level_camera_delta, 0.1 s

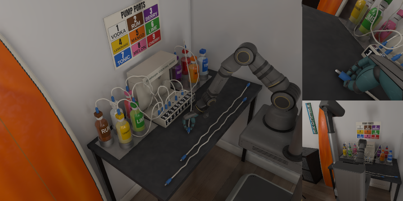R 97 1056 1061, -5 98 -22, -98 0 22, 8, tips 13 28 104, 19 49 105, 5 47 105. Base. Camera 1072, -7 62 78, 99 11 0

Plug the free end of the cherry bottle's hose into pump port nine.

R500482500500500500492t501514495i499491497m500493497 B500500500
